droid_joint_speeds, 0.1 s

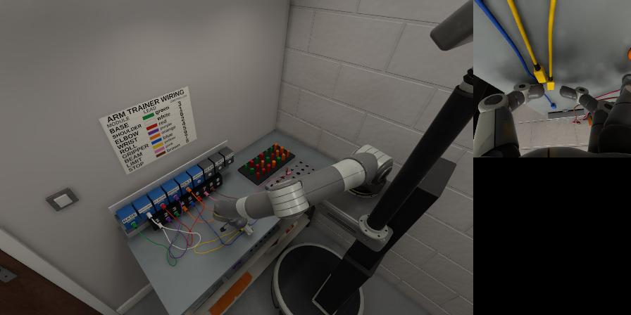R joints -80 79 -40 89 17 61 29, 409 289 14, -3 -50 -86, 97 -22 9, 26, tips 0 -26 158, 30 125 157, 0 24 160, -30 123 159. Torso joints 965. Base. Camera -53 759 1084, 56 -49 -67, -68 -74 -2

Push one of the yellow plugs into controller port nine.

[0.00, 0.00, 0.00, 0.00, 0.00, 0.00, 0.00, 0.87, 0.000, 0.039, 0.000, 0.000, 0.000, 0.000, 0.000, -0.038, 0.001, 0.000, 0.000, 0.000, 0.000, 0.000, 0.000, 0.00]
